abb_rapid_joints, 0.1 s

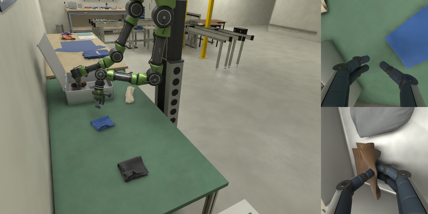R joints 8 19 56 -69 -83 -77, 541 -452 50, -5 -47 -88, 9 88 -47, 0, tips 0 -8 142, 12 9 145, -12 10 145. L joints -19 0 100 -19 -87 -105, 471 76 97, -7 -33 -94, 57 76 -31, 23, tips 0 20 146, 12 -19 147, -12 -19 147. Torso joints 739. Base. Camera 689 1330 817, -42 -75 -51, -88 47 4
T_ROB_R: MoveAbsJ [7.6,19.5,55.5,-69.2,-83.1,-76.5], vmax, fine, tool0;
T_ROB_R: g_MoveTo 0.0;
T_ROB_R: Set_thumb [0.0,-7.7,142.2];
T_ROB_R: Set_index [11.5,8.6,144.6];
T_ROB_R: Set_middle [-11.5,10.0,144.9];
T_ROB_L: MoveAbsJ [-19.0,0.4,99.9,-19.2,-86.9,-104.7], vmax, fine, tool0;
T_ROB_L: g_MoveTo 22.5;
T_ROB_L: Set_thumb [0.0,20.4,145.6];
T_ROB_L: Set_index [11.5,-19.3,147.0];
T_ROB_L: Set_middle [-11.5,-19.2,146.6];
Set_torso [738.7];
Set_base [0.0,0.0,0.0];

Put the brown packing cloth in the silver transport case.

T_ROB_R: MoveAbsJ [6.0,20.6,51.7,-69.0,-83.6,-73.5], vmax, fine, tool0;
T_ROB_R: Set_thumb [0.0,4.7,135.5];
T_ROB_R: Set_index [11.5,-2.9,139.6];
T_ROB_R: Set_middle [-11.5,-2.0,139.8];
T_ROB_L: g_MoveTo 22.2;
T_ROB_L: Set_thumb [0.0,20.3,145.6];
T_ROB_L: Set_middle [-11.5,-19.7,146.3];
